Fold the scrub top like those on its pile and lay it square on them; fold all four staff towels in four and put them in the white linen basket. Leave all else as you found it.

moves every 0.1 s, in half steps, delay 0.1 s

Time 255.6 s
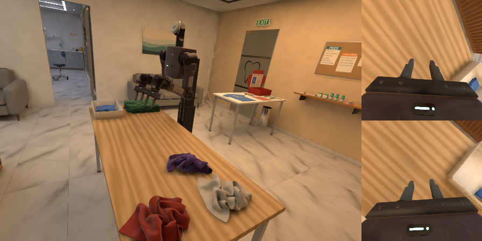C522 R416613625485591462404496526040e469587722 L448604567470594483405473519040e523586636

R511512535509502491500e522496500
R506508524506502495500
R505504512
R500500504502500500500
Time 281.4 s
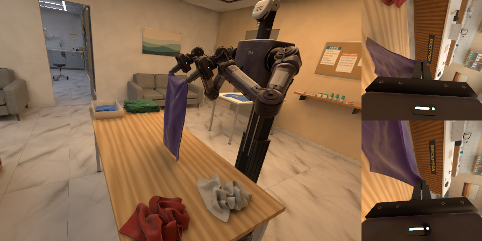C522 R489533522427561470444421476003e563564588 L513533462427562470443421476003e597542415

R489520489500510498500 L478518480
R471528489 L464528483
R458536484500500498500 L456536484500502500500
R452542480 L454540484500502498500
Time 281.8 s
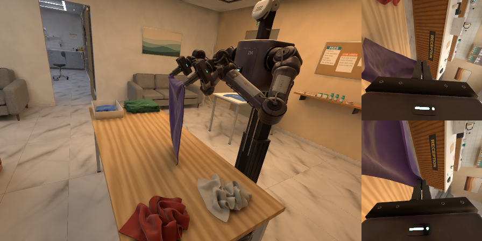C522 R485538519426563474441422479003e562563588 L506538458426562473442422479002e601550421

R454540482500500498500 L456540484500500498500
R459534486 L459534486
R461532487 L461532487500500500500
R463530489500500500500 L463530489500500498500
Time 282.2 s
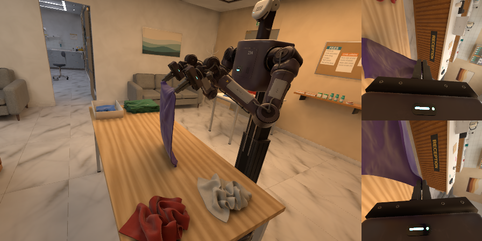C522 R476546516428564474440423479003e565566579 L497546454427563474440423479002e601555430

R465530489502500498500 L465530489
R465530487 L465530489500500498500
R463532487500502498500 L465532487
R463532487e498496454 L465534487502502498500
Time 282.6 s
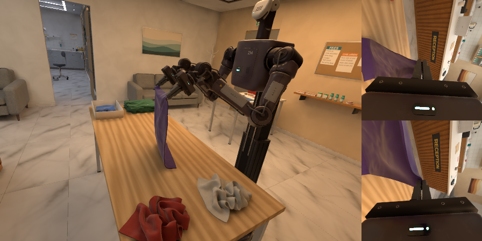C522 R467553513429565474439424478003e566567571 L489553451428565474439424478002e600560440

R463534485500500498500 L463536487
R463538485 L463538487500500498500
R461540485502500498500 L461540485500500498500
R461542485 L459540486502500498500
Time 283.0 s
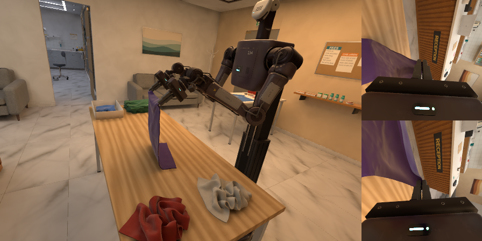C522 R457563509430567475437425477003e566565561 L479563448430566475437425478002e597563453

R461544485500502498500 L459542486502500498500
R461544485500502496500 L461544485500500498500
R461544485 L463544485500500498500
R463546485500500498500 L463544487500500498500
